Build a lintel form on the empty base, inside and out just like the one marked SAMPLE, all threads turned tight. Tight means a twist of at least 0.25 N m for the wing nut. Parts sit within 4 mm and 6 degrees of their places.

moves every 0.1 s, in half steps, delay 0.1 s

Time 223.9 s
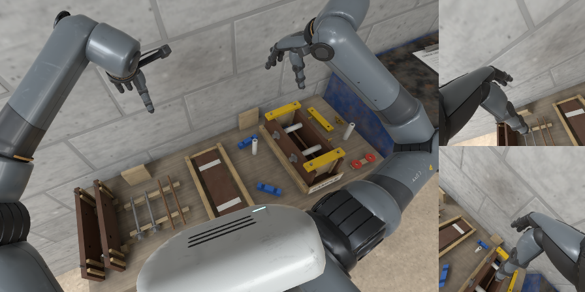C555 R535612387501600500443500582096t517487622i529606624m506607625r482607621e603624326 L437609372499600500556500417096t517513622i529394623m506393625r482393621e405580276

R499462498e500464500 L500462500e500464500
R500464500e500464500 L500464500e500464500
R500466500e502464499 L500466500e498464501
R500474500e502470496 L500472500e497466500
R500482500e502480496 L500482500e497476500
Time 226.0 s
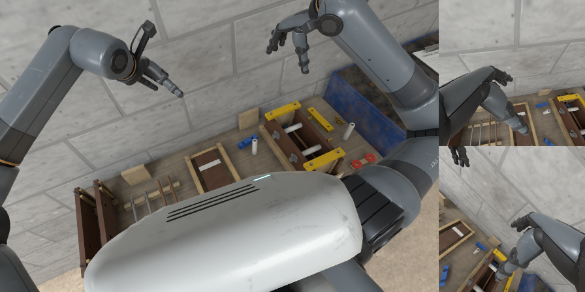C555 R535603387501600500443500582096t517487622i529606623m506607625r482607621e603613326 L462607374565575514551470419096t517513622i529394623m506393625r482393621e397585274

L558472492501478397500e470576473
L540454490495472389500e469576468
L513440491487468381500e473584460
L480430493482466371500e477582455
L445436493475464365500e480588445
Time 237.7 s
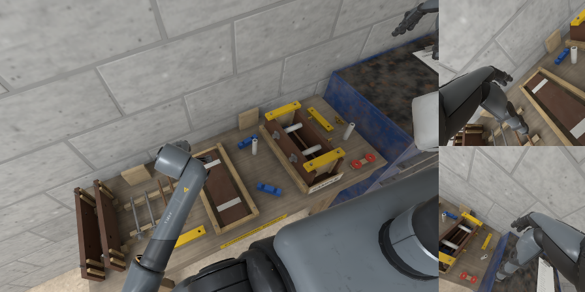C555 R611603395501600500463500593096t517487622i529606623m506607625r482607621e662613322 L453675351500600500527500404096t517513622i529394623m506393625r482393621e440649240

R502500499 B499500544
B499500538
B500500531
R503500500 B500500525
L501500502 B500500519
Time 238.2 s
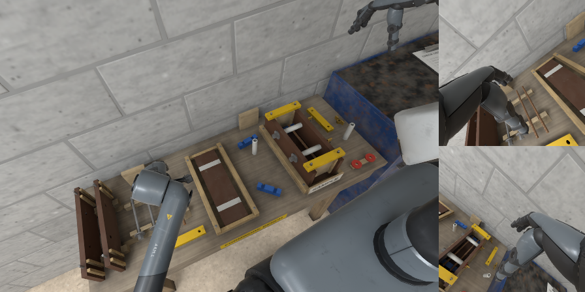C555 R588603402501600500449500586096t517487622i529606623m506607625r482607621e652613336 L440675334500600500542500409096t517513622i529394623m506393625r482393621e443649224

R503500500 B500500514
L502498503 B500500507
R502500499
L502500499
hold
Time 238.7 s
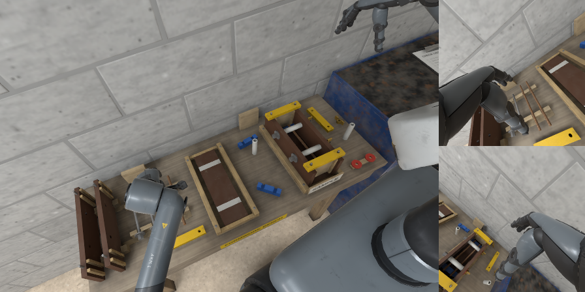C555 R585603403501600500446500584096t517487622i529606623m506607625r482607621e650613339 L438675331500600500544500410096t517513622i529394623m506393625r482393621e444649222

hold
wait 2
Rr500499500
Rr502480501
Rr504448488
Rr505437458
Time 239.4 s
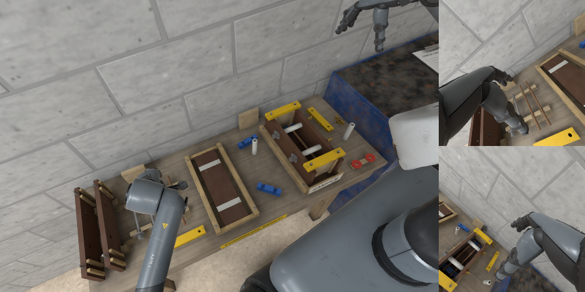C555 R585603403501600500446500584096t517487622i529606623m506607625r483595622e650613339 L438675331500600500544500410096t517513622i529394623m506393625r482393621e444649222

Rr503457448
Rr501484460
hold
Rr500500494
R498500501t500502501i500498501m500497500 Lt500498501i500502501m500503500r500503500
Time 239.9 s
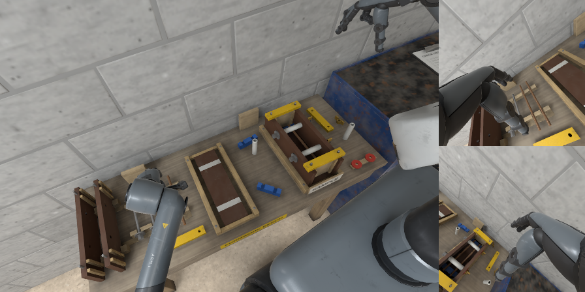C555 R585603403501600500446500584096t517487622i529606623m506607625r487540569e650613339 L438675331500600500544500410096t517513622i529394623m506393625r482393621e444649222

R492502506500498503500t500508502i499492501m500492500 L496500501497502500500t500492502i499508501m500508500r501508500
R483506515500496507500t500511502i499489501m500488500 L487500502494506499500t500489501i499511501m500512500r501512500
R467516526501494512500t500510501i499488500m500488500 L477502502493514498500t500489501i499512500m500512500r501512500
R452526536501494514500t500512500i499489500m500488500 L467504502492520496500t500488500i499511500m500512500r501512500
R440538544501494514500t500510500i499488500m500488500 L458510501492526496500t500488500i499512500m500512500r501512500
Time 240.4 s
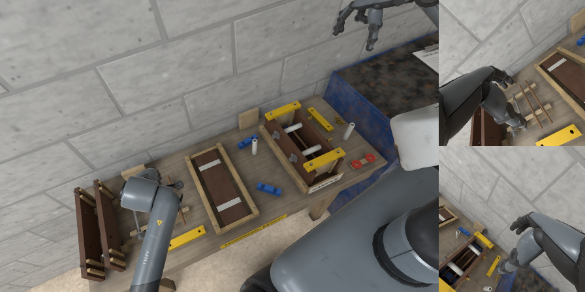C555 R579606407494600500444497582078t517499624i528593625m506594625r487540567e649613341 L434675331501600495537495407078t517501624i528407625m506406625r483407621e441646223

R433550547499492516500t500510500i499488500m500488500 L454514499494532495500t500496500i500503500m500501500r501506500
R430560547499494516500t500511500i499488500m500488500 L455514496498534497500t500482500i499510500m500505500r500505500
R429566542501496514500t500510500i499490500m500489500 L460514492500534497500t500497500i500503500m500504500
R433570537501496512500t500510500i500495500m500495500 L466514490503534498500t500491500i500506500m500504500
R433574534500498510500t500498500i500499500m500499500 L470514490504536499500t500504500i500499500m500503500r500501500
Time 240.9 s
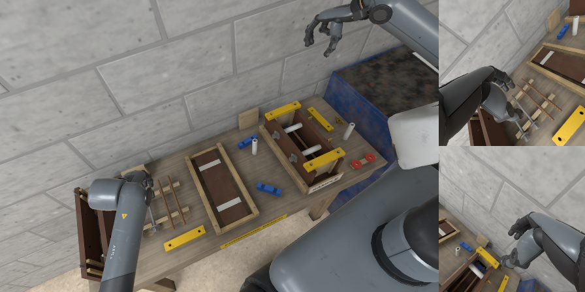C555 R559623420481598498439490579042t517516624i526575625m506575625r487540567e644614347 L422680330502600492503491400052t517486624i527419625m506416625r484417621e437640223

R434578531499498508500t500509499i499493499m500494499r500500499 L475512489506536498500m500501500
R435582526498498507500t500501500i500498500m500498500r500499500 L478512491507534500500
R437584522498500507500m500499500r500500501 L481514491507534500500
R439586518496502505500t500501500m500501500r500500501 L484512492506534501500
R442588513498502504500 L487512492506530501500
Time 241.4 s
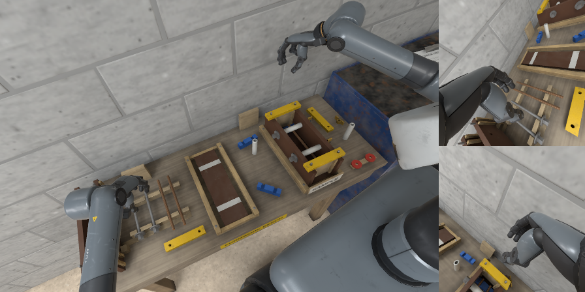C555 R542643427477597494439490579037t517519624i526572625m506573624r487540567e634623354 L417683328501600497473497404054t517488624i527418625m506417625r484417621e435638223

R446592507497502502500 L492510493506526501500
R448592504496504501500 L496508495503518500500
R450596500496504501500 L498504497503510500500
R454598494497504500500 L499502498
R456598490496506498500 L500502500500502500500
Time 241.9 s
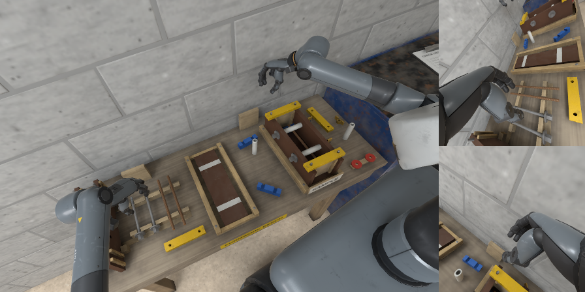C555 R528669428476597491441493580036t517521624i526573625m506573624r487540567e623636355 L415685327500600501456501410054t517489624i527418625m506417625r484417621e435638224

R458598486496506498500
R463598483496506498500
R467600479496506498500
R471600477496504498500
R474600475499502498500
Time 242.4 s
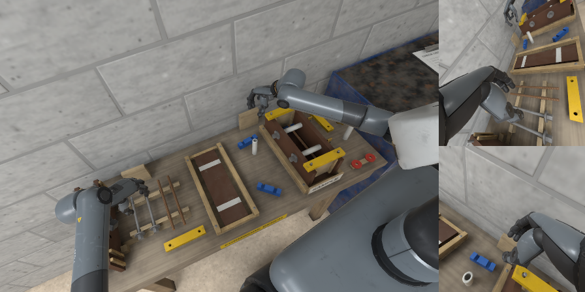C555 R517696423477597487445498584036t517521624i526573625m506573624r487540567e611648352 L415685327500600500456500410054t517489624i527418625m506417625r484417621e435638225

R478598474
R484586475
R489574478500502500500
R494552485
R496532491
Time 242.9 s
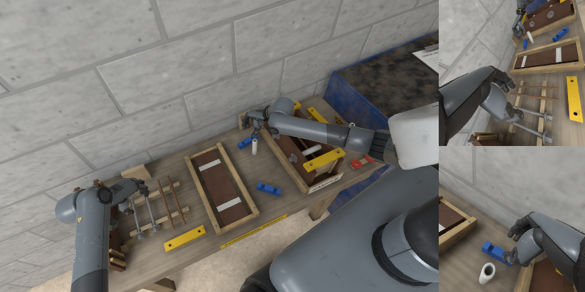C555 R512719417478597487446499584036t517521624i526573625m506573624r487540567e604656346 L415685327500600500456500410054t517489624i527418625m506417625r484417621e435638225

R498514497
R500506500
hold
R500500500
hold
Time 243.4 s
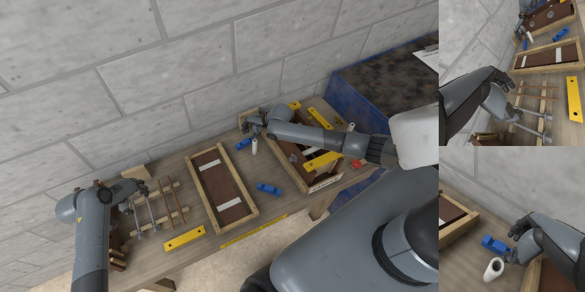C555 R512723416478597487446499584036t517521624i526573625m506573624r487540567e603656346 L415685327500600500456500410054t517489624i527418625m506417625r484417621e435638225

hold
hold
R496490501499498498500t500494500i501506500m500505500
R488476501500494497500t500490500i501510500m500509500
R478462501502492493500t500491500
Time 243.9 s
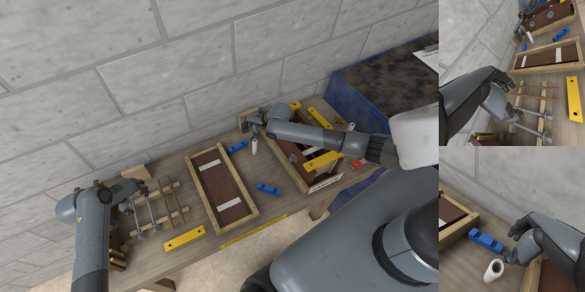C555 R511720417479597487444499583045t517516624i526578625m506577624r487540567e603655347 L415685327500600500456500410054t517489624i527418625m506417625r484417621e435638225

R470454497505490489500
R462454493507490485500e481482524
R463466487510494483500e474488519
R470494483511502482500
R479524478513506483500
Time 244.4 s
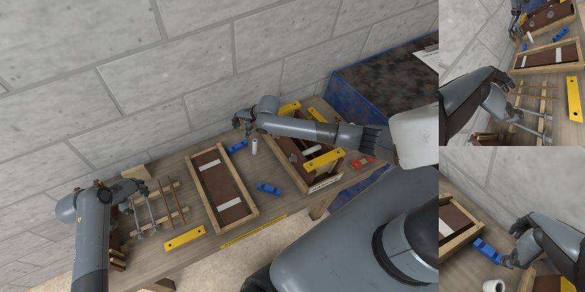C555 R502711414493600493440501580054t517511624i527582625m506582624r487540567e597653351 L415685327500600500456500410054t517489624i527418625m506417625r484417621e435638225

R489542481511508487500
R497548485507510492500
R500540490505506496500
R501528494503502498500
R500514497
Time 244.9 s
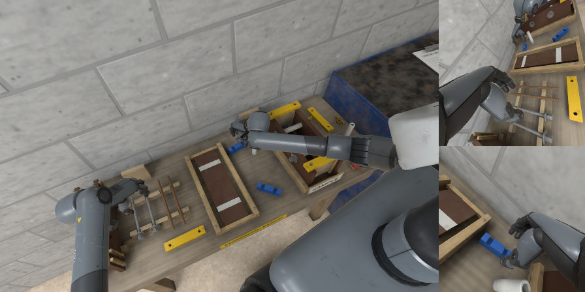C555 R501722411500600500445500584054t517511624i527582625m506582624r487540567e592657347 L415685327500600500456500410054t517489624i527418625m506417625r484417621e435638225

R502506499
R500502500
R500500500
hold
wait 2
R500504500t500507500i500495500m500495500
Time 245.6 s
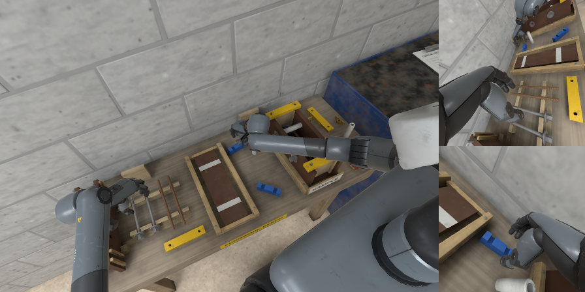C555 R501723411500600500445500584054t517511624i527582625m506582624r487540567e592657347 L415685327500600500456500410054t517489624i527418625m506417625r484417621e435638225

R500508500500502500500
R500512500i500495500m500495500
R501518502t500504500i500495500m500495500
R501524502502502499500t500504500i500495500m500495500
R500526500i500495500m500496500
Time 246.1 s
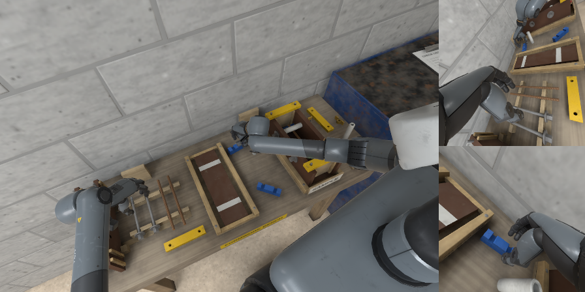C555 R501728411501600501447500585037t517520624i526574625m506573624r487540567e590658346 L415685327500600500456500410054t517489624i527418625m506417625r484417621e435638225

R500524500t500504500i500495500m500496500
R502522499t500504500i500495500m500496500
R500516500t500504500i500495500m500496500
R500512500t500504500i499495500m500496500
Rt500505500i499495500m500496500
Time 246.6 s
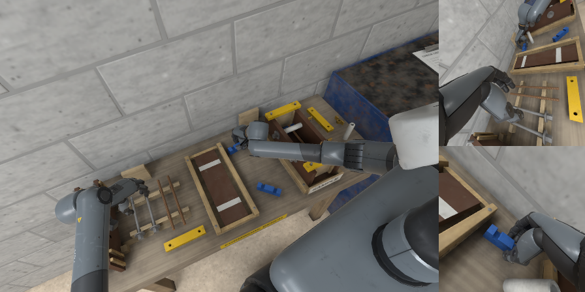C555 R501732411501600501447500585027t517524624i525567625m506568624r487540567e588659344 L415685327500600500456500410054t517489624i527418625m506417625r484417621e435638225

Rt500505500i499495500m500496500
Rt500505500i499494500m500496500
Rt499500500i500499500m500496500
Rm500495500
Rt500503499i500497499m500500499
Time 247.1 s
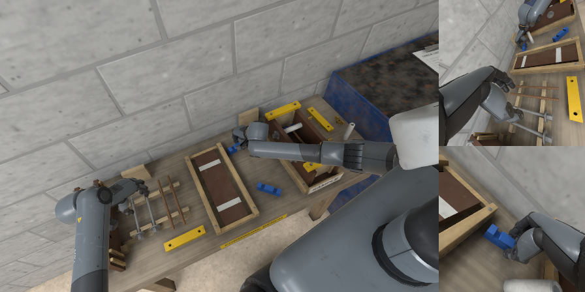C555 R501732411501600501447500585020t516526624i525563625m506563625r487540567e588659344 L415685327500600500456500410054t517489624i527418625m506417625r484417621e435638225

Rt501512497i499493498m500498498r500500498
Rt502519495i499490498m500495498r500500497
R500496500t503522493i499488496m500492497
R500486500m500491497r500500497
R498472497498500497500t503520494r500500497
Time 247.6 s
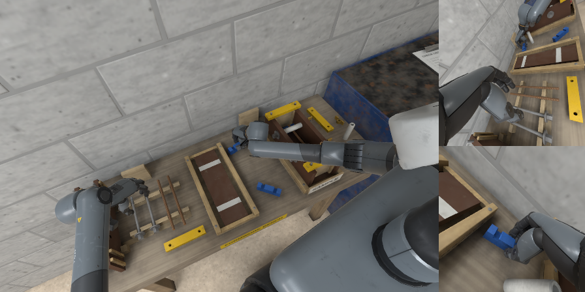C555 R501731411501600500447500585017t516530623i525562625m506563624r487540564e588659345 L415685327500600500456500410054t517489624i527418625m506417625r484417621e435638225

R491456494494500495500r500500497e504486519
R477442489490500493500r500500497
R466436480486500491500
R447440469485500489500r500500497
R434452457485502489500 L499500498
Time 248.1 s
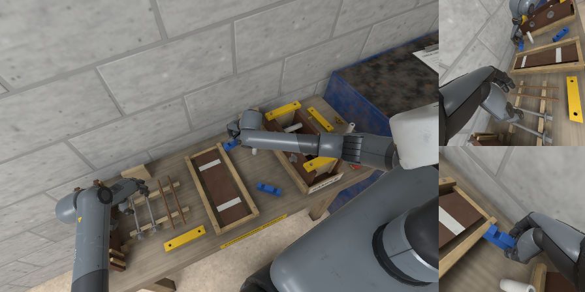C555 R494717407508599491447512584017t516529624i525562625m506563624r487540560e584655350 L415685327500600500456500410054t517489624i527418625m506417625r484417621e435638225

R422470448490504493500
R419488443496504498500r500501498
R422506441505506504500
R430520442510508507500
R445526449513506511500r500502499e470510473
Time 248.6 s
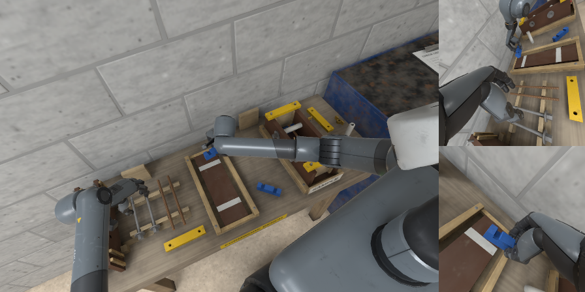C555 R473715391508599489452513587017t516529624i525562625m506563624r487541557e567655345 L415685327500600500456500410054t517489624i527418625m506417625r484417621e435638224

R459524461514506512500e483510477
R474520475513504511500
R488514487509502508500
R495508494505502504500
hold
